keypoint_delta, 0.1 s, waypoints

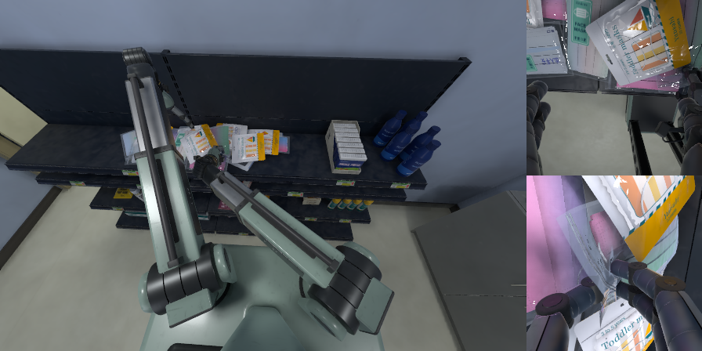R -208 655 560, 3 60 80, 3 -80 60, 0, tips 0 -9 146, 12 4 147, -12 3 146. L -374 495 576, 0 100 0, 100 0 -6, 126, tips 0 75 145, 12 -74 147, -12 -74 147. Camera 713, 0 84 55, 100 0 0

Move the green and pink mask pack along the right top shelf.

R501498501500502498499503499t500522488i500484492m500485493 L501499500
